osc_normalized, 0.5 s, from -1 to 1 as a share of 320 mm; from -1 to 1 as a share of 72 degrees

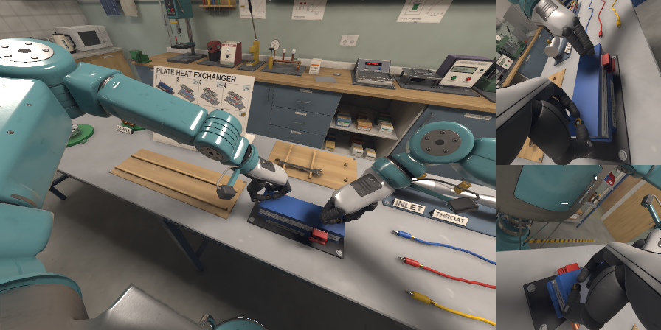R 421 -91 78, 0 1 -100, -54 84 1, 8, tips 18 30 107, 18 63 108, 6 43 74. L 422 76 76, -1 1 -100, -56 83 2, 7, tips 17 -31 106, 18 -63 108, 7 -44 74. Base. Head 22 44. Camera 172 31 438, 67 27 -69, 38 -93 0

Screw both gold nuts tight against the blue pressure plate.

[-0.006, 0.000, 0.000, 0.002, -0.001, 0.558, 0.84, 0.000, 0.000, 0.000, 0.000, 0.000, 0.000, 0.000, 0.000, 0.000, -0.001, 0.007, 0.004, 0.000, -0.009, 0.580, 0.84, 0.000, 0.000, 0.000, 0.000, 0.000, 0.000, 0.000, 0.000, 0.000, 0.000, 0.000, 0.000, 0.000, 0.000]
